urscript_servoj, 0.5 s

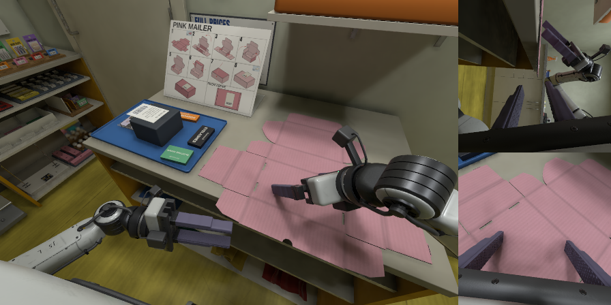R joints 46 37 -51 128 -138 88 37, 470 -77 820, 52 31 -80, 52 -85 0, 127. L joints -20 46 -12 120 -54 52 -172, 299 74 799, 15 -99 -6, 21 -2 98, 45. Torso joints 245. Base. Head 16 45. Camera 148 23 1216, 68 20 -71, 28 -96 0
servoj([0.7989, 0.6384, -0.8864, 2.2381, -2.4041, 1.5301, 0.6472]) # right
rq_move(1) # right
servoj([-0.3495, 0.8057, -0.2100, 2.0896, -0.9365, 0.9086, -3.0067]) # left
rq_move(165) # left
set_torso([0.245])
set_base([0.000, 0.000, 0.0000])
set_head([0.2807, 0.7866])

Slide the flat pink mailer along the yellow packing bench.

servoj([0.7751, 0.6427, -0.9112, 2.2837, -2.4085, 1.5584, 0.6693]) # right
rq_move(0) # right
servoj([-0.3474, 0.8064, -0.2099, 2.0907, -0.9370, 0.9082, -3.0028]) # left
set_base([0.000, 0.000, 0.0001])
set_head([0.2782, 0.7859])
